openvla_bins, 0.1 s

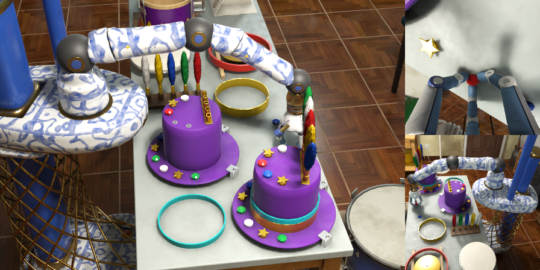R 293 40 1895, 7 78 62, -29 -58 76, 19, tips 0 -17 146, 16 9 146, -15 9 146. Base. Camera 1260, -2 -77 -64

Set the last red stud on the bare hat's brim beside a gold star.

122 119 125 128 133 131 8 128 128 128 128 128 128 128 128 128 128 128 128
